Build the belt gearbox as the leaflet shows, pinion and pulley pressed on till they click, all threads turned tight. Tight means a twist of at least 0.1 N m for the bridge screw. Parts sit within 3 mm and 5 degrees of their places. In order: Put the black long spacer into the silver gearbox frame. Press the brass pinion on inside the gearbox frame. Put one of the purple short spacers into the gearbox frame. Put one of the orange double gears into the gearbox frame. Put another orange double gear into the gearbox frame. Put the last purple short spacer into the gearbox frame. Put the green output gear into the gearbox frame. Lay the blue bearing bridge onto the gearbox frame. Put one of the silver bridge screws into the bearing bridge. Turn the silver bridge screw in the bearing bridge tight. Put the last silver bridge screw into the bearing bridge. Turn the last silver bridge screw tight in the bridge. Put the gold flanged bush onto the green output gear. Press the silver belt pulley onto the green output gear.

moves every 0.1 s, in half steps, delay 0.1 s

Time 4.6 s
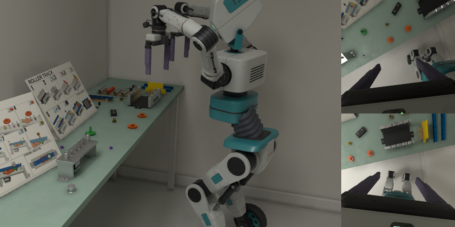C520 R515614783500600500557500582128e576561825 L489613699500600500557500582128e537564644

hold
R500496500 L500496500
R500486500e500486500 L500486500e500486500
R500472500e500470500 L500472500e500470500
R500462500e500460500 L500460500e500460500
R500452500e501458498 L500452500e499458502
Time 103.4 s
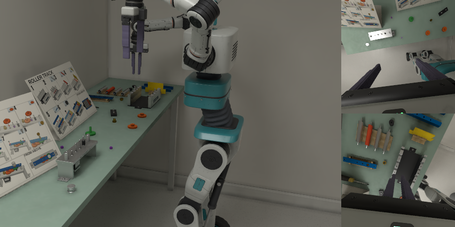C520 R455642802500600500600500494020e528568822 L468579618500600500527500596128e528534578

Le523472524
hold
hold
hold
hold
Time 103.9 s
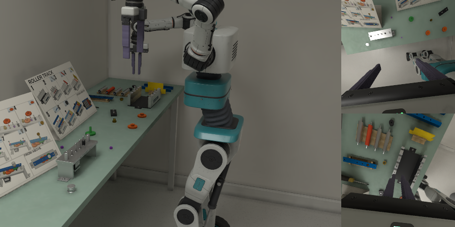C520 R455642802500600500600500494020e528568822 L468579618500600500527500596128e532530581

hold
hold
Le496506494
hold
hold
hold
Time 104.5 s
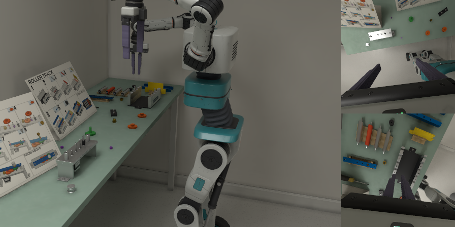C520 R455642802500600500600500494020e527568822 L468579618500600500527500596128e531530580

hold
Le492508493
hold
hold
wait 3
Le495506496
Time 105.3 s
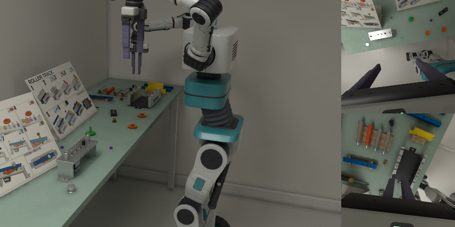C520 R455642802500600500600500494020e527568822 L469579618500600500527500596128e530531579

hold
hold
hold
hold
Le494506493
hold
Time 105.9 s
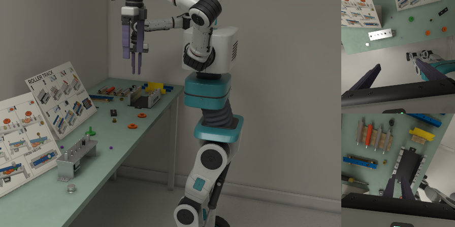C520 R455642802500600500600500494020e528568822 L468578618500600500527500596128e530532579

hold
hold
hold
Le495506496
hold
hold
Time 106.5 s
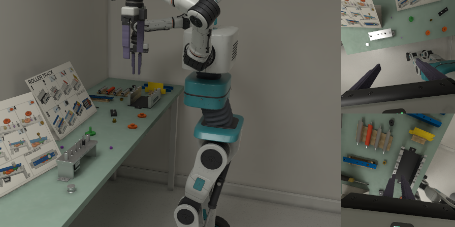C520 R455643802500600500600500494020e527568822 L469579618500600500527500596128e528533578

Le495506496
hold
hold
hold
hold
Le511486511
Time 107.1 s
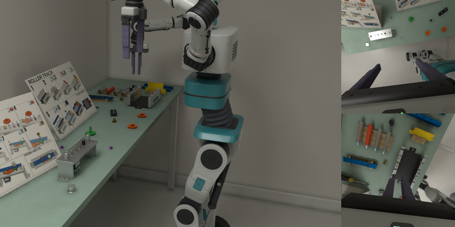C520 R455642802500600500600500494020e527568822 L468579618500600500527500596128e528534577

Le524472522
Le525472525
hold
hold
hold
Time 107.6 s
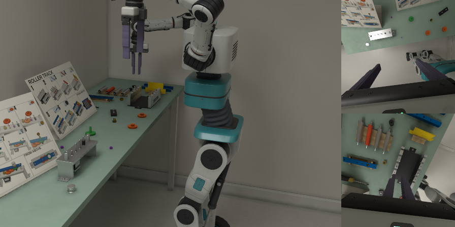C520 R455643802500600500600500494020e528568822 L469579618500600500527500596128e532530581

hold
hold
hold
Le496506494
hold
hold
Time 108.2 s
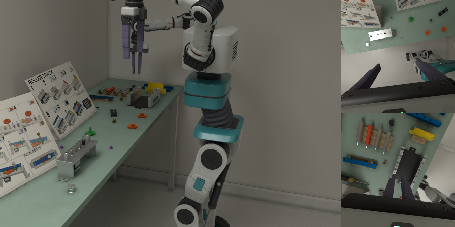C520 R455642802500600500600500494020e527568822 L468579618500600500527500596128e531530581

hold
hold
Le494506493
hold
hold
hold
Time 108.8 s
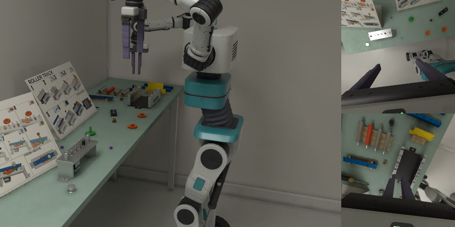C520 R455642802500600500600500494020e527568822 L469579617500600500527500596128e530531580

hold
Le495506496
hold
hold
Le495504496
hold
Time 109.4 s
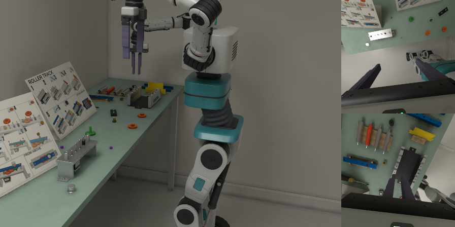C520 R455642802500600500600500494020e527568822 L468579617500600500527500596128e530532579

hold
hold
hold
Le495506496
hold
hold
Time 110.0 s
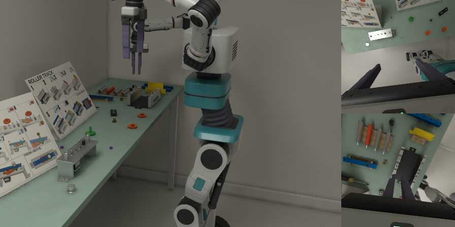C520 R455643802500600500600500494020e527568822 L469579618500600500527500596128e529533578

hold
hold
hold
Le493508495
hold
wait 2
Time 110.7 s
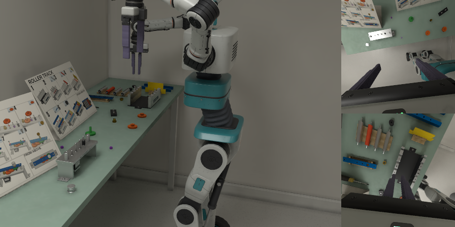C520 R455642802500600500600500494020e528569822 L468579618500600500527500596128e528534577

hold
hold
Le515482512
Le527468525
Le523474524
hold
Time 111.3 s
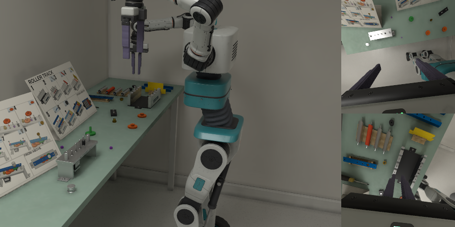C520 R455642802500600500600500494020e527568822 L469579618500600500527500596128e531531580

hold
hold
hold
hold
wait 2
Le494506493
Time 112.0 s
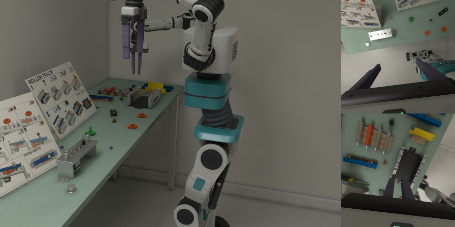C520 R455642802500600500600500494020e528568822 L468579618500600500527500596128e532529581

hold
hold
hold
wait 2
Le494508493
hold
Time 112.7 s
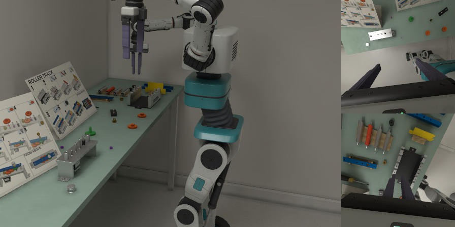C520 R455642802500600500600500494020e527568822 L468579618500600500527500596128e531530581

hold
hold
hold
Le495506496
hold
Le494506493
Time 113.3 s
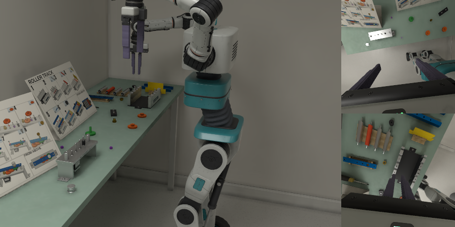C520 R455642802500600500600500494020e528568822 L469579618500600500527500596128e530532579

hold
hold
hold
hold
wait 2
Le493508495
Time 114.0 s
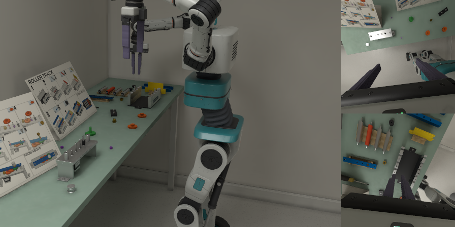C520 R455642802500600500600500494020e527568822 L468579618500600500527500596128e529533579

hold
hold
hold
hold
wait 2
Le493506495
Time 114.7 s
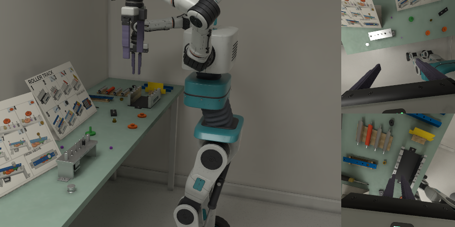C520 R455642802500600500600500494020e528568822 L468579618500600500527500596128e528534578

hold
hold
hold
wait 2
Le515484512
Le527470525
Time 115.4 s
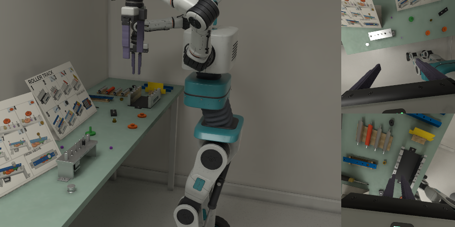C520 R455642802500600500600500494020e528568822 L468579618500600500527500596128e528534577

Le525472525
hold
hold
hold
hold
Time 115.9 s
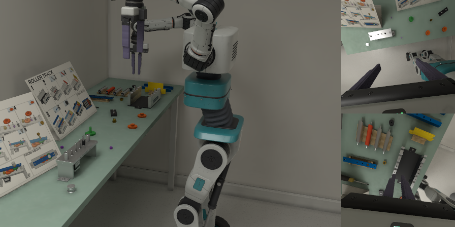C520 R455642802500600500600500494020e528568822 L468579617500600500527500596128e532529581

hold
hold
hold
Le492508493
hold
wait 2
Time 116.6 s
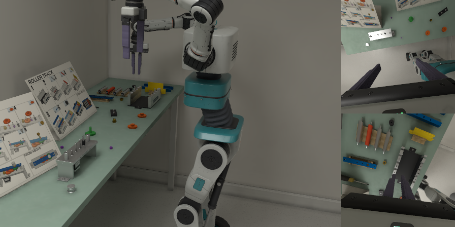C520 R455642802500600500600500494020e528568822 L468579618500600500527500596128e531531580

hold
hold
Le496506494
hold
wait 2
Le494508493
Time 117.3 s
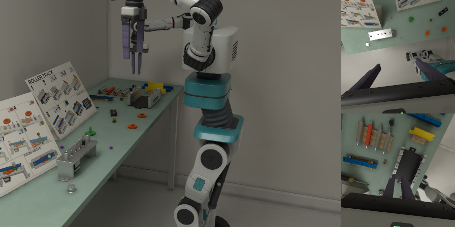C520 R455642802500600500600500494020e527568822 L469579617500600500527500596128e530531580

hold
hold
hold
hold
Le493506495
hold
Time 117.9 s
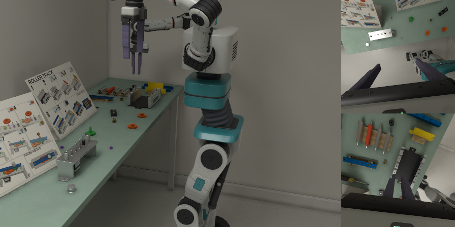C520 R455642802500600500600500494020e528568822 L469579618500600500527500596128e530532579

hold
hold
hold
Le494506493
hold
hold
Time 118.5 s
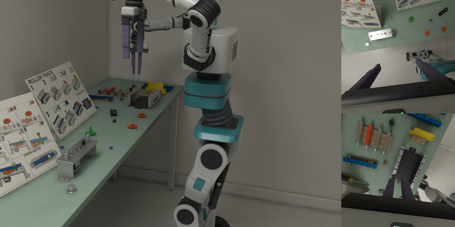C520 R455642802500600500600500494020e527568822 L469578618500600500527500596128e528534578

hold
hold
hold
Le509490510
Le522476521
Le523474524
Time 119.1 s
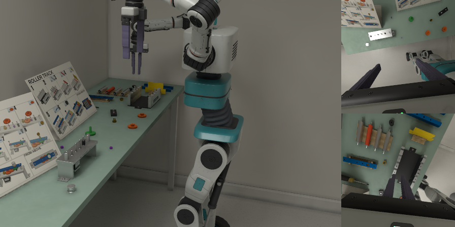C520 R455643802500600500600500494020e527568822 L468579617500600500527500596128e529533578

hold
hold
hold
hold
hold
